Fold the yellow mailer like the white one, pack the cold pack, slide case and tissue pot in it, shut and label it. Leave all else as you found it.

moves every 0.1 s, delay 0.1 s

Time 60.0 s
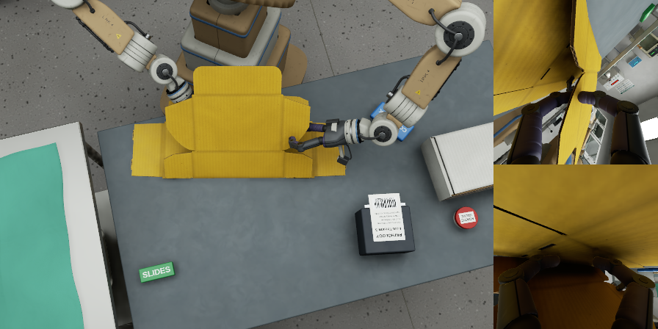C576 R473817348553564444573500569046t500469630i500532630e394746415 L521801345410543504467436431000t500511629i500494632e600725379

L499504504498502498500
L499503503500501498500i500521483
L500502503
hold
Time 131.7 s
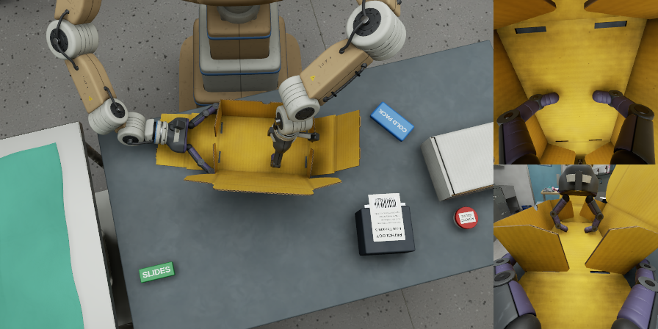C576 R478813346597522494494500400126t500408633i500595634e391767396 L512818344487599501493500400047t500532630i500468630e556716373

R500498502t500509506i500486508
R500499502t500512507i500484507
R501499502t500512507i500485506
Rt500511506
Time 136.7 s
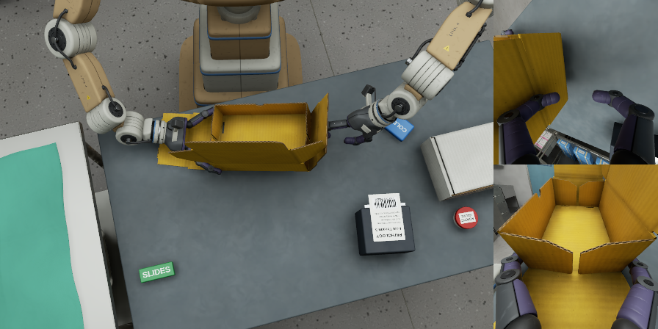C576 R477812346597522494494500400126t500415639i500585639e390767397 L546792341451586489587549495046t500532631i500469630e609714394

L465504502498500496500
R504498502500499500500 L472512502497500495500i500496502
L477519502497499493500i500492503
Rt500512506i500479510 L481523502497499491500i500487505
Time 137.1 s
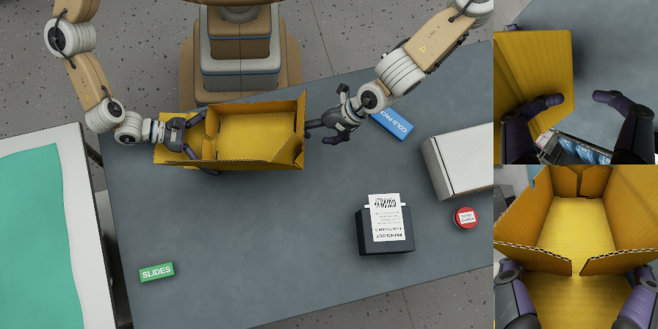C576 R476813346597523494494500400126t500414638i500590636e389767397 L534792340454587484588546495037t500532630i500478627e603714389

R500499501500500500500t500509505i500483509 L500496501500501501500i500482507
Rt500505504i500490507 Li500476509
Li500480506
R504498501 L497501502500500496500i500486503
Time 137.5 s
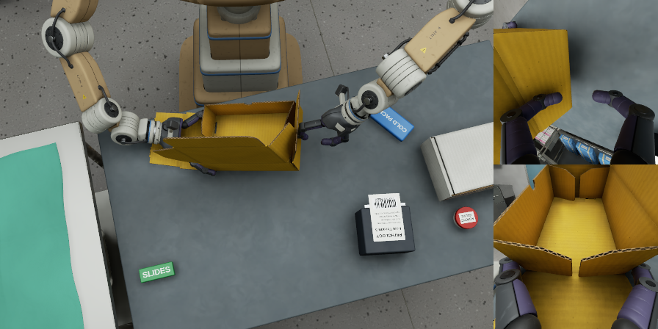C576 R474813346597523494493501400126t500414638i500587637e388767397 L533793340451586484587549495045t500532630i500470631e604715390

Ri500494504
L497502502i500491501
Li500493501
L499505502i500495500
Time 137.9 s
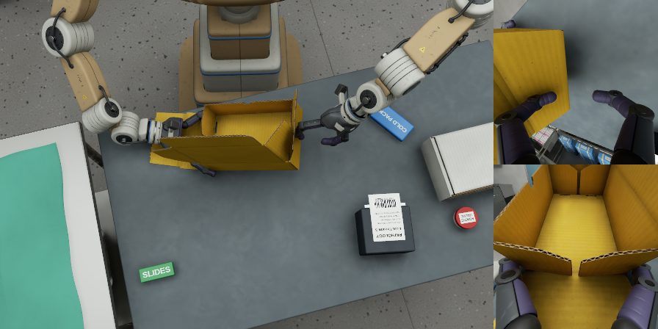C576 R474813346597524494493501400126t500412637i500590637e388767397 L534792340453586483588547495052t500532630i500464633e604715389

L501507502i500496500
L503510501i500498500
L505512501i500498500
L507512502i500499500
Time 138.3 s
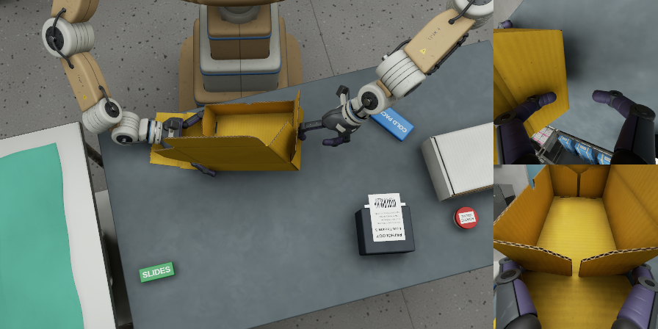C576 R475813346597524494494501400126t500412638i500590637e388767397 L535795340453587483588547495051t500532630i500464632e604716390

L508512501i500499500
L509510501i500500501
L512509501i500501500
L515508500
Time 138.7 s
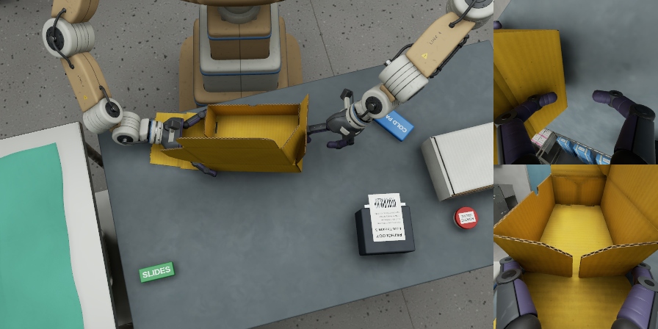C576 R475813346597524494494501400126t500413638i500589637e389767397 L539799340453587484588546495050t500532630i500465632e605718390

L517507500i500501500
L519507501501500500500i500501500
L522507501501501500500i500501499
L526507501502501500500
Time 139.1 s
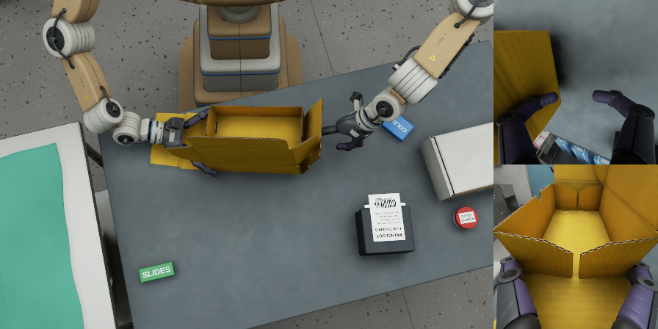C576 R475813346597524494494501400126t500413638i500588637e389767397 L546803340454587484589546495048t500532630i500467632e608719393

Rt500506503i500493503 L527507501502501500500i500501499
Rt500508504i500491505 L528507502502501500500
Rt500509504i500490505 L527507502502502500500e501500500
Ri500489506 L528507502503502501500e499500498
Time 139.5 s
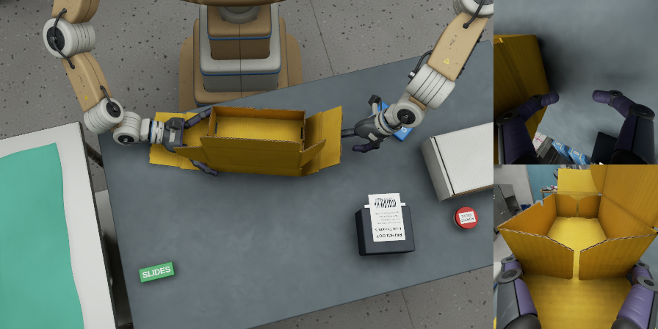C576 R476813346597524494494501400126t500414639i500588638e389767397 L557806340453587488588547495047t500532630i500468631e610721395

Rt500509504i500487506 L526506501e499501498
Ri500485507 L522505501502501500500
Rt500510505i500484508 L516504502
Ri500483508 L508502502
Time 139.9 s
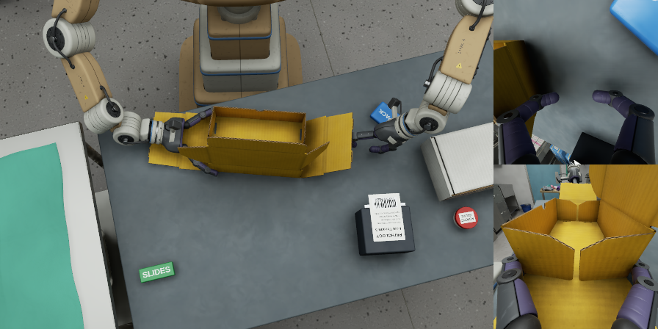C576 R475813346597524494493501400126t500416640i500587638e389767397 L569810340452587492587548495047t500532630i500468631e611720396

Rt500511505i500482508
L499498501500500500500
hold
hold
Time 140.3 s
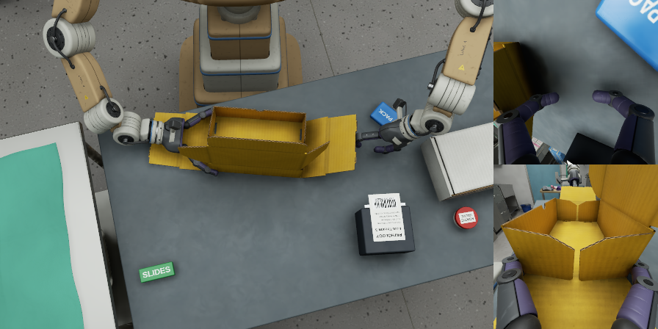C576 R475813346597524494494501400126t500416640i500587638e389767397 L571811340452587492587548495047t500532630i500468631e611721396

L501484499499500498500
L502469496498499496500
L499455495497499494500
L492449495496499494500
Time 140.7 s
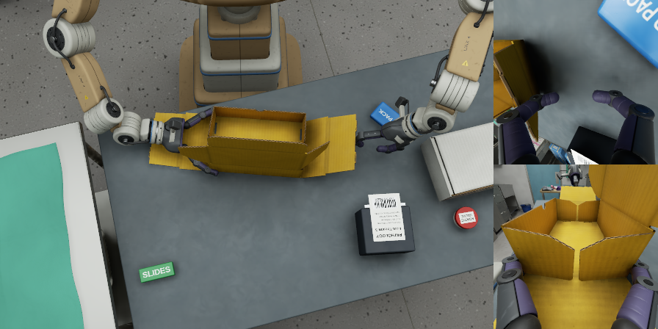C576 R475813346597524494494501400126t500416640i500587638e389767397 L572804339454588491589546495047t500532630i500468630e612717397

L476450496496499494500
L461457498497499494500
L451462499498500495500e480477484
L449469499498500496500e475479481
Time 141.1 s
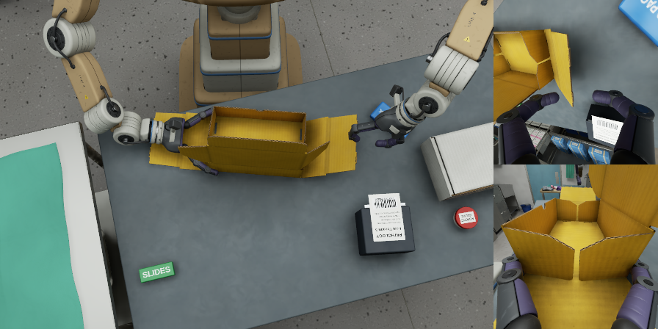C576 R476813346597524494494501400126t500416640i500587638e389767397 L560783337463592484593536494047t500532630i500468630e609704395

L455487497498500497500
L467508493498501498500
L483517486497505498500
L496515480496510498500
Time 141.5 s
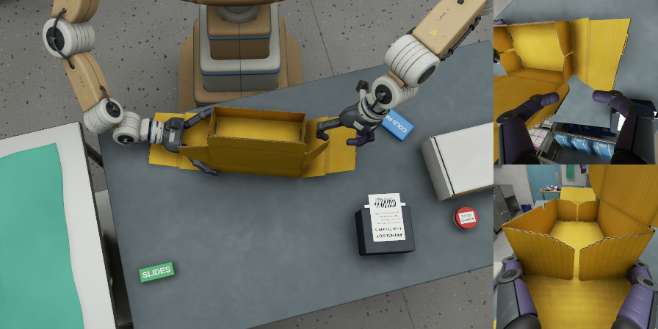C576 R475813346597524494494501400126t500416640i500587638e389767397 L543780334467593482595531491047t500532630i500468630e599703387

L504508475495514498500
L506502471493517497500
L505499470492519496500
L501499471492519496500
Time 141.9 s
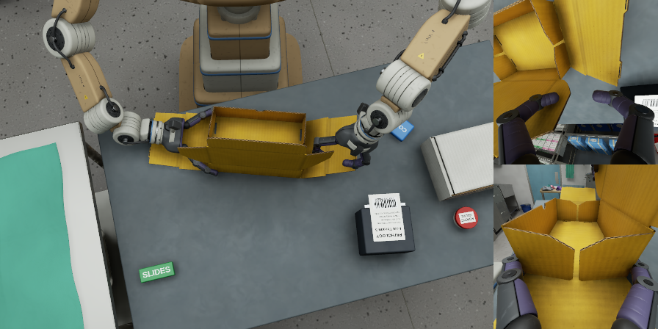C576 R475813346597524494493501400126t500416640i500587638e389767397 L544784324467593482592527472047t500532630i500468630e593704383

L499499476494516497500i500501500
L497499481495513497500
L498499490496508498500
L499499497i500502500
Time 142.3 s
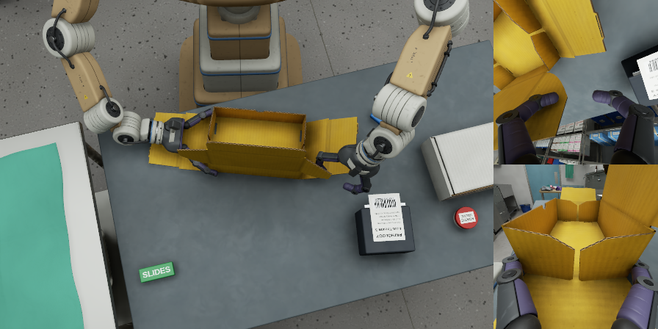C576 R475813346597524493493501400126t500417640i500587638e389767397 L544784313467593483583520448048t500532630i500468631e582704378

hold
L500499504500499500500
L501499511502495501500
L502498520503491502500
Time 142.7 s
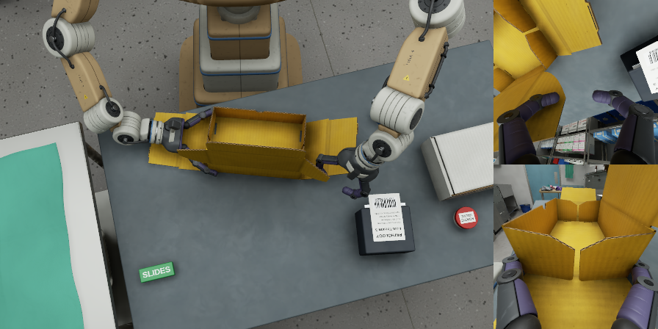C576 R475813346597524493493501400126t500417640i500587638e389767397 L544784312467593482582518445046t500532630i500469631e582704378

L503497527504489502500
L504497530504488502500i500499500e524498512
L504497527504489502500e520498511
L503498522504491502500e514500508
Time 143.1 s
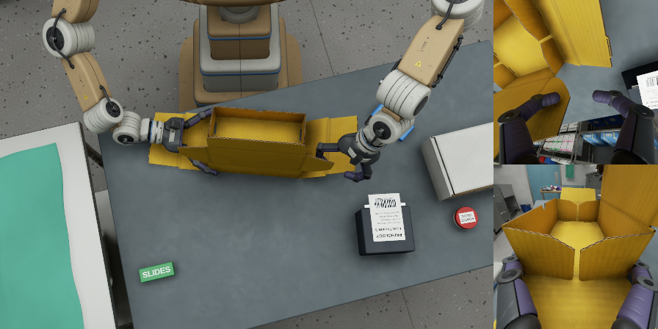C576 R475813346597524494493501400126t500417640i500587638e389767397 L545784321468593481588523459046t500532630i500470630e592704383

L501499512e505501503
L500499505501498501500
hold
hold
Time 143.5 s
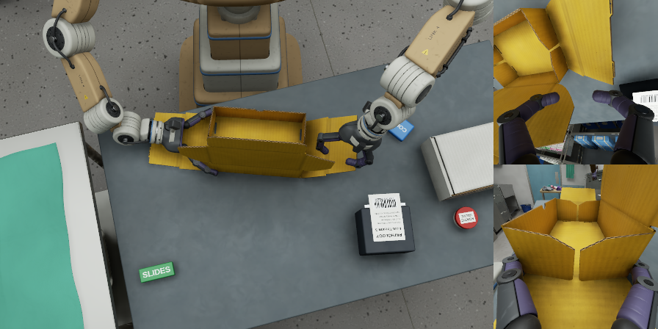C576 R475813346597524494494501400126t500417640i500587638e389767397 L546784327467593482591526468046t500532630i500469630e597704386

hold
hold
L500499501
L501499501
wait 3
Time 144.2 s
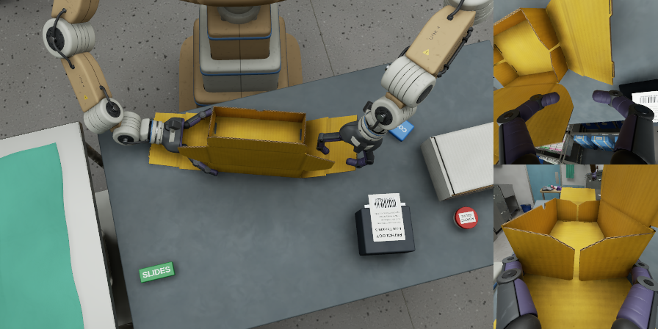C576 R475813346597524494494501400126t500417640i500587638e389767397 L546784327467593482591526468046t500532630i500469630e597704386

Rt500505503i500492504 L510509507502498502500
Rt500499500i500500501 L522520512505495505500
Rt500501500 L535532518509492509500
Ri500499501 L543539521511490511500
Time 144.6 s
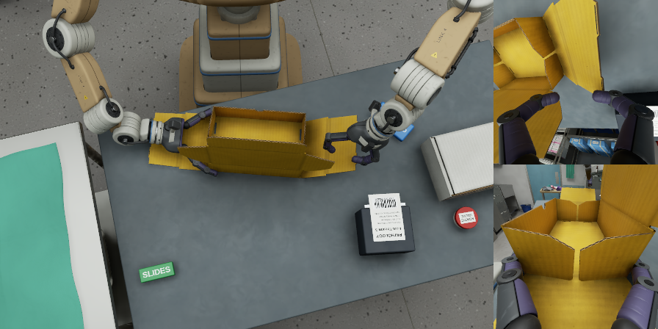C576 R475813346597524494494501400126t500415639i500589637e389767397 L552790330463592485591532474046t500532630i500469630e601707388

L543545522510490510500
L536545518509492508500
Ri500496502 L523542512506495505500
Rt500502502i500495502 L510533506502498502500
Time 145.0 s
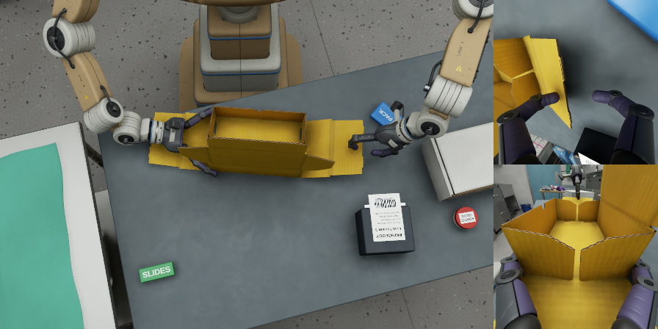C576 R476813346597524494493501400126t500416639i500590637e389767397 L570811338452587493587548493047t500532630i500469630e608722393

Ri500495502 L502519504501499500500
Ri500495502 L499508503
Rt500504502i500495503 Lt500504502
Ri500495503 L499507503
